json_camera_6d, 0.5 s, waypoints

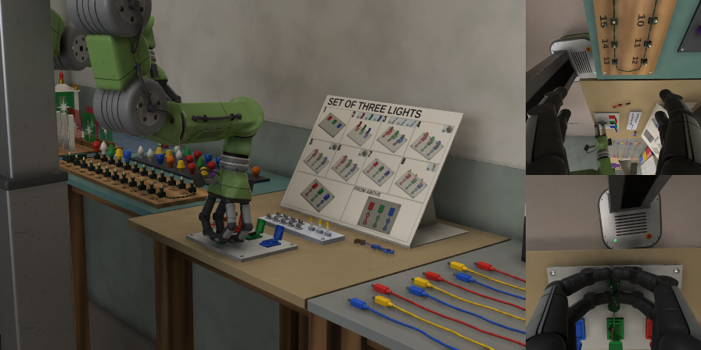R -84 137 1601, -16 98 8, -61 -16 78, 0, tips 18 -8 130, 18 5 130, -18 10 131, -18 -10 131. L -264 -131 1946, 21 97 -10, 82 -12 56, 126, tips 18 74 147, 18 -74 147, -18 -74 147, -18 74 147. Base. Camera 489, 0 -98 -21
{"right": {"position": [-0.084, 0.137, 1.601], "rotation": [-0.776, -0.078, -0.626, -0.610, -0.164, 0.776], "gripper": 0.000, "thumb": [0.018, -0.008, 0.130], "index": [0.018, 0.005, 0.130], "middle": [-0.018, 0.010, 0.131], "ring": [-0.018, -0.010, 0.131]}, "left": {"position": [-0.264, -0.131, 1.946], "rotation": [-0.531, 0.199, 0.824, 0.822, -0.116, 0.558], "gripper": 0.126, "thumb": [0.018, 0.074, 0.147], "index": [0.018, -0.074, 0.147], "middle": [-0.018, -0.074, 0.147], "ring": [-0.018, 0.074, 0.147]}, "base": [0.000, 0.000, 0.000]}

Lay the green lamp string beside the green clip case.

{"right": {"position": [-0.084, 0.138, 1.602], "rotation": [-0.776, -0.078, -0.626, -0.609, -0.164, 0.776], "gripper": 0.000, "thumb": [0.018, -0.007, 0.130], "index": [0.018, 0.002, 0.129], "middle": [-0.018, 0.007, 0.130], "ring": [-0.018, -0.007, 0.129]}, "left": {"position": [-0.264, -0.131, 1.946], "rotation": [-0.531, 0.199, 0.823, 0.822, -0.116, 0.558], "gripper": 0.126, "thumb": [0.018, 0.074, 0.147], "index": [0.018, -0.074, 0.147], "middle": [-0.018, -0.074, 0.147], "ring": [-0.018, 0.074, 0.147]}, "base": [0.000, 0.000, 0.000]}
